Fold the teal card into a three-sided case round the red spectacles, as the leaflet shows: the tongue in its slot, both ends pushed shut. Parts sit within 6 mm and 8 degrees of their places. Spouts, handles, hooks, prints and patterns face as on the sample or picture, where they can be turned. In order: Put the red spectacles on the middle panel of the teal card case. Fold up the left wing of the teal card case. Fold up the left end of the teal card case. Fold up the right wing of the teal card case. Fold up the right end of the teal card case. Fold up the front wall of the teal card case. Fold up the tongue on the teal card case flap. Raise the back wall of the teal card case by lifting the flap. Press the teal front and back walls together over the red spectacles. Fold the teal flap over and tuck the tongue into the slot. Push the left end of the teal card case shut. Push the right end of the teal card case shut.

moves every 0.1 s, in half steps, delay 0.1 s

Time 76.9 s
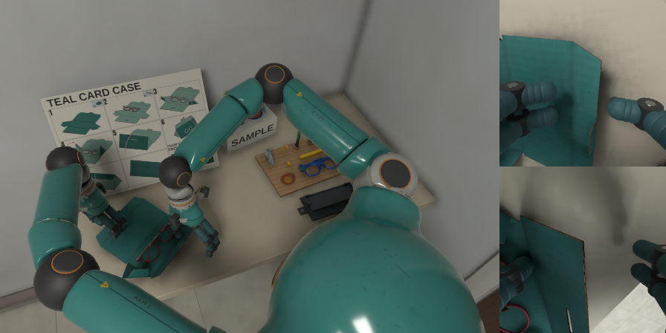C550 R474708364512598486587482453088t500447645i512552647m488552647e519625420 L417707371515598491415518549040t500529630i512472631m488472631e436639308

L498518501
Rt500489500
hold
hold
L504502495
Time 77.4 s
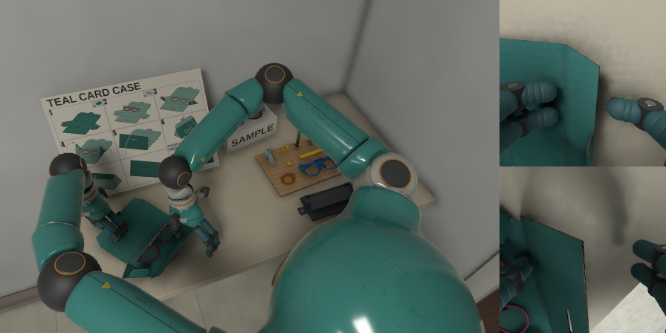C550 R474708364512598486587482453088t500447645i512552647m488552647e520625420 L417711371515599491415517549040t500529630i512472631m488472631e436641308

L512504489
L514504486
L514500486
L516490487500500500500e494478480
L513478491501500502500
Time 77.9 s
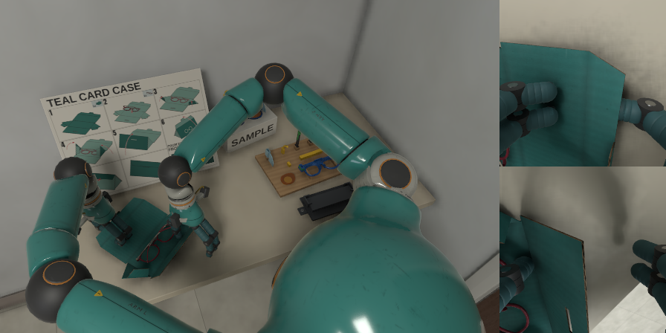C550 R474708364512598486587483453088t500447646i512552647m488552647e520625420 L420711368515599491415517549040t500529630i512472631m488472631e434639304

L512466492502500503500
L512462492502500503500
Rt500489499 L514464493502498503500
L518466491503498505500
L521468488503500505500
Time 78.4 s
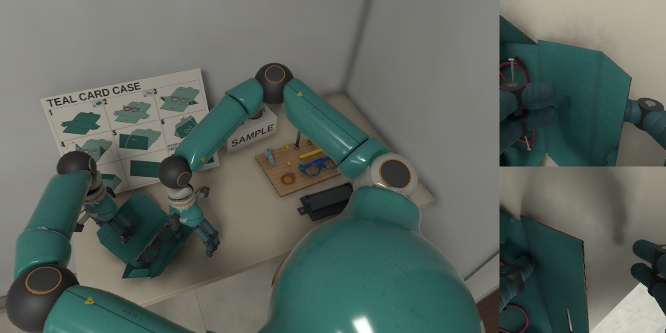C550 R474708364512598486587483453088t500447646i512552647m488552647e520625420 L425701366511599493414513549040t500529630i512472631m488472631e433632298

L524468486503500505500
L528472484502500506500
L528476484501498504500
L526482485502498503500
Rt500490499 L528484484502500503500t500500499
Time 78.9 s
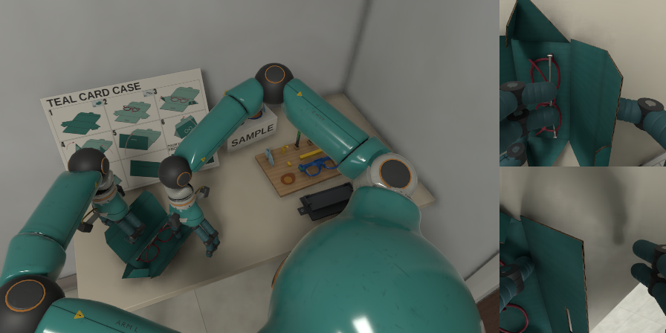C550 R474708364512598486587483453088t500447645i512552647m488552647e520625420 L432694362506600496413507548040t500529630i512472631m488472631e432625291

L539478476
L552474470
R499520503 L547486473501500502500
L531502482t500499500
L514506493
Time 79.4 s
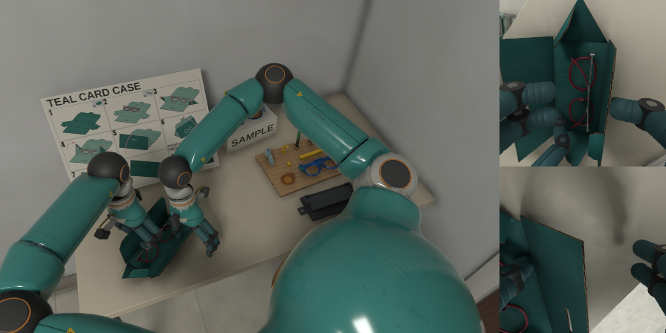C550 R474708364512598486587483453088t500447645i512552647m488552647e520625420 L445689355503600498413504549041t500530629i512472631m488472631e433619283

L502502499500500500500
Lt500499500
hold
Lt500500501
Rt500490499 Lt500505506i500495505m500495505
Lt500517514i500481514m500480514
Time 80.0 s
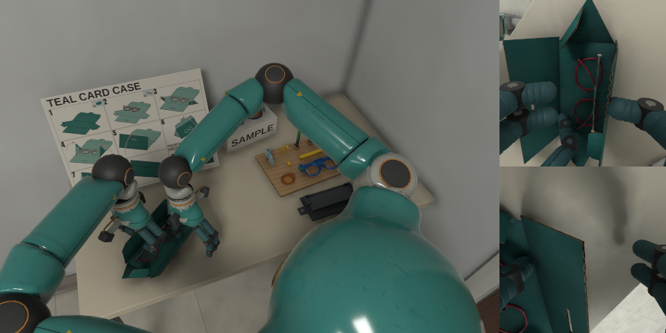C550 R474708364512598486587483453088t500447645i512552647m488552647e520625420 L445689354503600498413503549042t500530631i512471632m488471632e433619283

Rt500491500 Lt500533516i500465516m500464516
Lt500540510i500461510m500461510
Lt500529503
Lt500515498i500487499m500487499
hold
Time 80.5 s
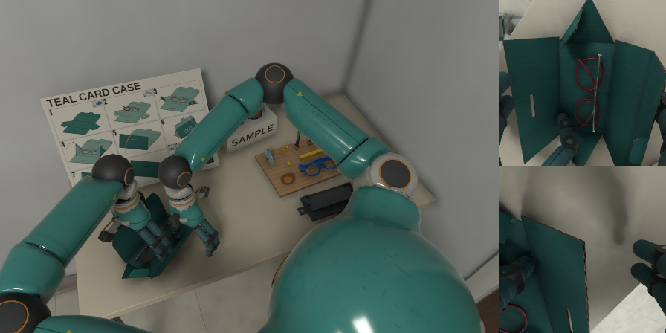C550 R474708364512598486587483453087t500447645i512552647m488552647e520625420 L445689354503600498413503549126t500574646i512427647m488427647e433619283

Lm500499500
hold
L505508497501500502500e502492496
L521520488503500505500
L524532486503500505500t500500501
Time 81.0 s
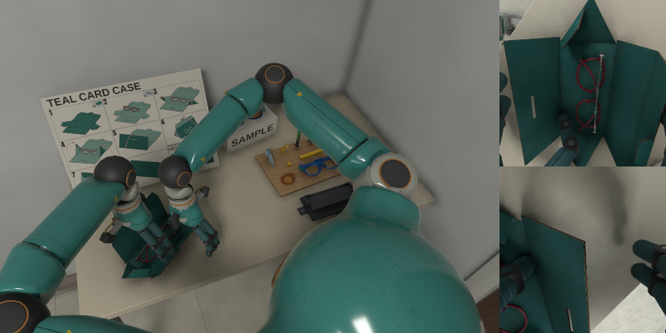C550 R474708364512598486587483453087t500447646i512552647m488552647e520625420 L447691353501600499413501549126t500576645i512426647m488426647e433618282

L513538491
L501536497t500499501
L494530502
Rt500490499 L486520507
L477510513
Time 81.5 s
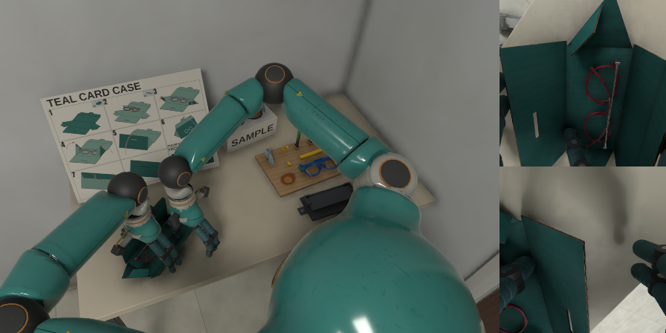C550 R474708364512598486587483453087t500447646i512552647m488552647e520625420 L449698352500600500413500549126t500575646i512426647m488426647e432621282

L476504514
L479502512
R498510501 L485504510t500499500i500502501
R499494498 Lm500504501
R499486498 Lt500501500i500503502
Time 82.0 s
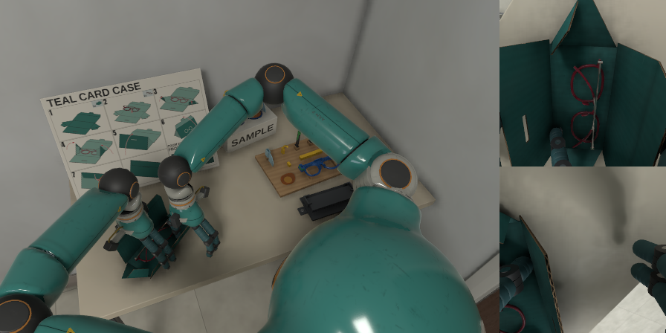C550 R474708364513598485587482453091t500444645i512552647m488552647e520625420 L444698355501600499413501549126t500575646i512424645m488423645e432622283

R501488497t500501500 Lt500501500i500504502m500505502
Rt500507501 Li500505502
Rt500508501 Li500505502m500504502
Li500505502m500504502
hold
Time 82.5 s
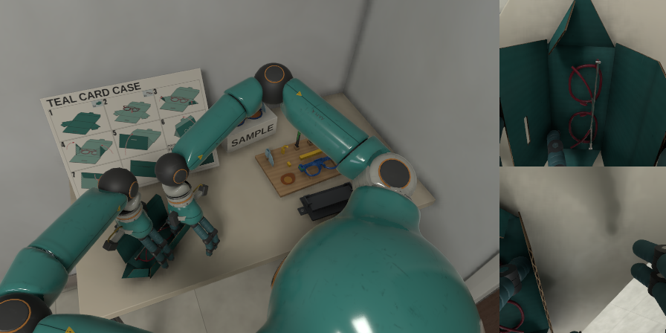C550 R474706363515598484586480454090t500445646i512552647m488552647e519625420 L444698355501600500413501549126t500576646i512427647m488427647e432623284

L499502498t500499500i500502501
hold
R498490504t500502500 Lt500497501
R491464508502498506500 L502502499t500494502i500503501m500503501
R487438516503498512500 L503502498t500491503i500506502m500506502
R490418521504500509500 L503502498i500506502
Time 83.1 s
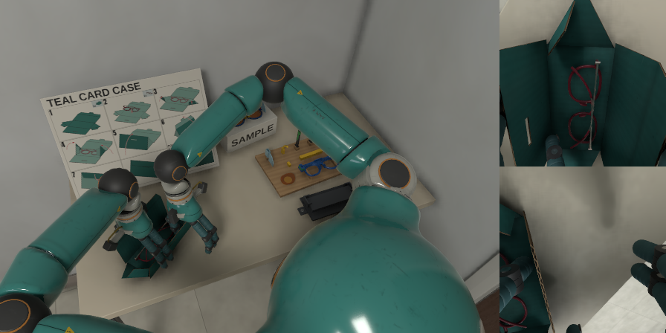C550 R473703364513598484587481454088t500447646i512552647m488552647e520623420 L444699355500600500413500549126t500573646i512428648m488428648e432622283

R491410523501500504500 L503502498t500498500i500502500m500502500
R489416524 L503502498
R490436521 L503502498
R492466510 L503502498t500499500i500501500m500501500
L503502498
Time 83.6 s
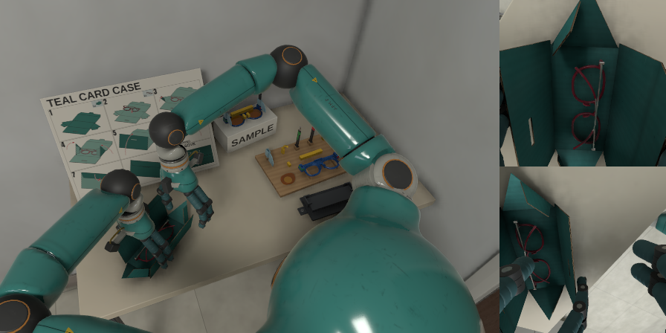C550 R470682370509599485588486454088t500447646i512552647m488552647e526614421 L445699354500600500413500549119t500568647i512432648m488432648e432622283

R500502500 Lt500498500
Lt500498500i500501500m500501500
Li500502500
Lt500498500m500502500
hold
Lt500498500i500501500
L502500499m500501500
Li500502500
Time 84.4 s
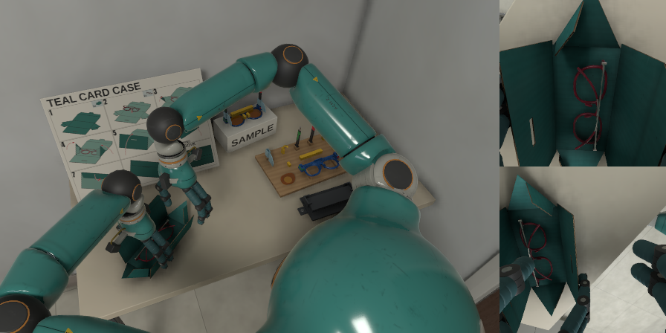C550 R470681370509599485588485454088t500447646i512552647m488552647e526614421 L446699354500600500413500549111t500564647i512435649m488435649e432622283

Lt500499500m500502499
Lt500499500
Lt500498500
Rt500502500i500497500m500497500 Lt500498500i500502499m500501500
R497500502t500510497i500489496m500489496 Lt500498500
R493500504t500511495i500488494m500488494 Li500502499m500502500
R490502507t500509494i500487488m500487489 Lt500498500i500502500m500503500
R487502509t500506494i500487487m500487487 L503502501t500498500i500502500
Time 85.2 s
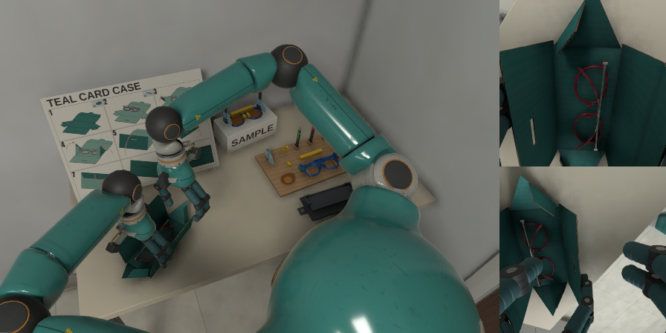C550 R469681371509599485588485454064t500458641i512539640m488539641e526614421 L446699354500600500413500549104t500560647i512439648m488439648e432622283

R487502509t500509490i500489490m500488490 Lt500497500i500502500m500502500
R488502508t500511490i500489495m500489495 Li500502500m500502500
R488504508t500509492i500491498m500491498 Li500502500m500502500
R488506508t500505497i500493500m500494500 Lt500498499i500502500m500502500
R488506508t500504499i500495500m500495500e494500494 Lt500498499i500502500m500502500
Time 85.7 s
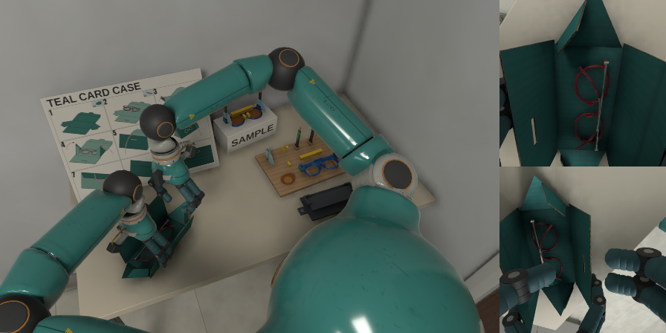C550 R465682373509599485588485454035t500471629i512523630m488523631e524616420 L446699354500600500413500549098t500557647i512442648m488442648e432622283

R488508508t500504500i500495500m500495500e496496493 Lt500498500i500503500m500503500
R487508506t500504500e494500494 L502500499t500498500
R487508506t500508500m500497500e493508497 Lt500497500i500503500m500503500
R489508505t500504499i500500499m500499499 Li500503500
R490508507t500501500i500499500m500499500 Lt500496500i500503500m500503500
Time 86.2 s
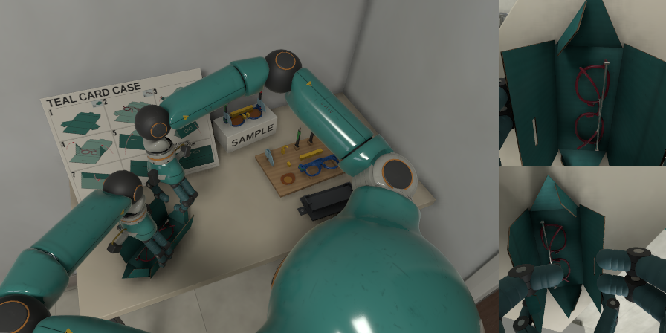C550 R462684375509599485588485454023t500478629i512518630m488519631e523617419 L446699354500600500413500549092t500554647i512445647m488445648e432622283

R493506504t500499500 L500500500t500495500i500504500m500504500
Rt500501500i500498500m500498500 Lt500494500i500505500m500505500
Rt500501500i500500501m500499500 Lt500493500i500506500m500506500
Rt500503499i500499499m500498499 Lt500494500i500506500m500506500
Rt500503500i500501500m500501500 Lt500494500i500505500m500505500
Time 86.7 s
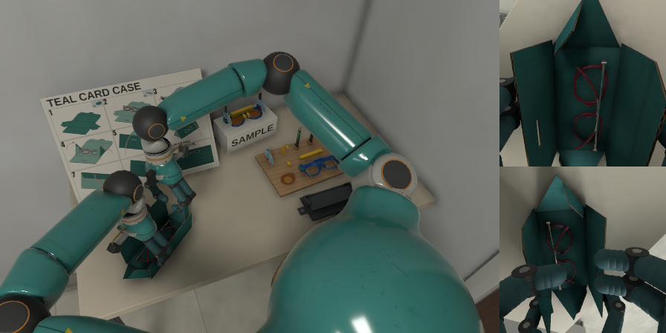C550 R461685375509599486588485454022t500478629i512518631m488517630e522617419 L446699354500600500413500549081t500549646i512450647m488450647e432622283

Lt500494499i500505499m500505499
Lt500494499i500505499m500505499
Lt500494499i500506499m500506499
Lt500493499i500507500m500506500
Lt500491499i500509500m500508500
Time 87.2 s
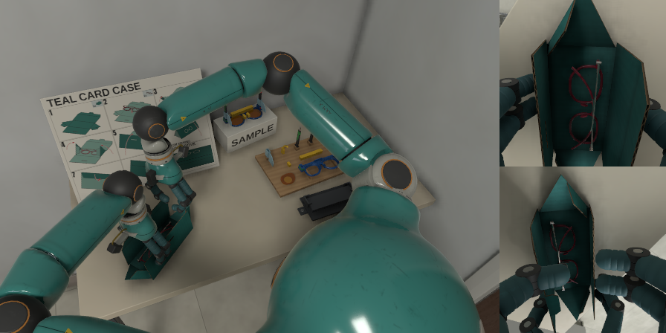C550 R461685375509599486588485454020t500481629i512518630m488518630e522617419 L446699354500600500413500549068t500542645i512457646m488457646e432622283

Lt500491499i500509500m500509500
Lt500492499i500509499m500509499
Lt500492499i500509499m500509499
Lt500492499i500508499m500508499
Lt500492499i500507499m500507499
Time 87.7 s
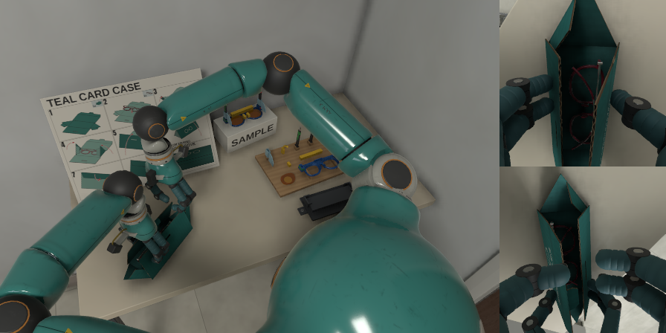C550 R461685376509599486588485454020t500481629i512518630m488518630e522617419 L446699354500600500413500549046t500531644i512468646m488469646e432622283

Lt500495500i500505500
Lt500498500m500503500
L500498500t500499501
hold
Lt500500501i500501500
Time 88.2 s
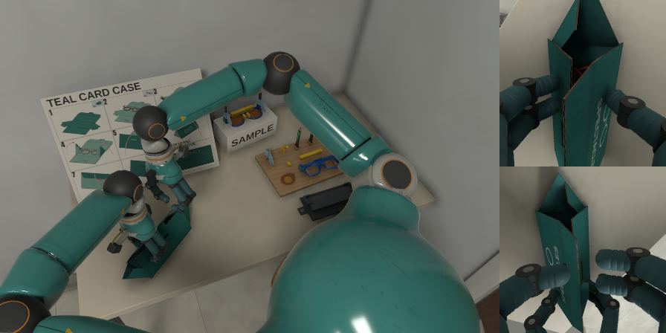C550 R461685376509599486588485454020t500481629i512518630m488518630e522617419 L446699354500600500413500549040t500529645i512472646m488472646e432622283

hold
Rt500495500i500505500m500505500
R503500498501500502500t500487500i500513500m500513500 Lm500501500
R504498495499500503500t500483506i500521510m500521510 Lt500500499i500499500m500499500
R504498495498500504500t500479514i500525516m500525516 L500502500t500502500i500498500m500497500
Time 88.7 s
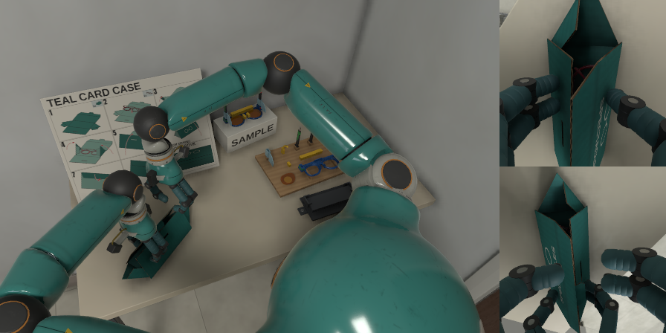C550 R462685375508599486588486454034t500474629i512525631m488525631e522617419 L446699354500600500413500549041t500530646i512472646m488472646e432622283

R503500493498500504500t500473515i500526514m500526514 Lt500503500i500496500m500496500
R503500493499500503500t500473510i500526507m500526507 Lt500504500i500495500m500495500
R503500493499500503500t500480504 Lt500513499i500487500m500488500
R504500495498502504500 L498500501t500523499i500477500m500479500
R504500495498502504500t500495500 Lt500532497i500474500m500468499
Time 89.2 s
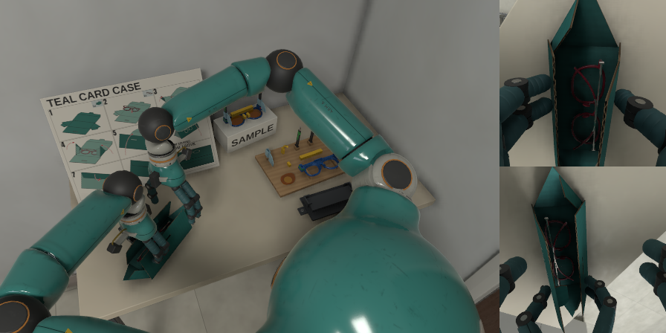C550 R462684373505599484588488454106t500438646i512562647m488562647e524616420 L446699354500600500413500549061t500540645i512462646m488462646e432622283

R504500495498500504500 Lt500538495i500474500m500464497
R503498493498500504500m500501500 Lt500525498i500481500m500474498
R503496493498500504500 Lt500511501i500488500m500488500
R504494495 Lt500499503i500492500
R504492495499500503500 Lm500502502
